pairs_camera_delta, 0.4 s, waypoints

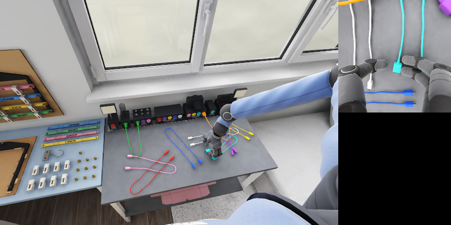R 260 236 1074, -5 61 79, 42 73 -53, 31, tips 0 -28 159, 15 26 160, -15 26 160. Base. Head -16 49. Camera 961, 3 -66 -75

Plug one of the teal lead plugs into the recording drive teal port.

position x=-4 y=+0 z=+11 grip=+1 thumb thumb_x=+0 thumb_y=+0 thumb_z=+0 index index_x=+0 index_y=+0 index_z=+0 middle middle_x=+0 middle_y=+0 middle_z=+0 | base forward=+0 left=+0 turn_left=+0.0
